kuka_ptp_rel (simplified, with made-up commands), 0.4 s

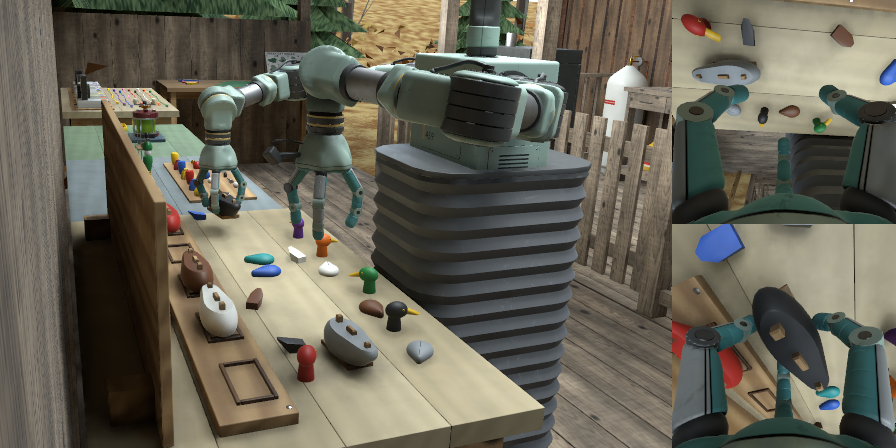R joints 87 61 -97 97 -122 97 57, 484 -387 67, 0 0 -100, -63 77 0, 64, tips 0 -38 147, 37 22 147, -33 18 146. L joints 98 46 -89 117 -120 114 -23, 438 206 186, 0 0 -100, 56 -83 0, 88, tips 0 52 147, 45 -26 147, -45 -26 147. Torso joints 403. Base. Camera 829 1241 507, -36 -89 -28, -93 36 4

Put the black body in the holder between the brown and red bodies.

R: PTP_REL {A1 4.69, A2 -7.13, A3 -3.61, A4 -2.87, A5 2.13, A6 2.41, A7 -28.41}
R: GRIP(49.1)
R: SET_middle({middle_x 1.2, middle_y 1.3, middle_z 0.0})
L: GRIP(88.3)
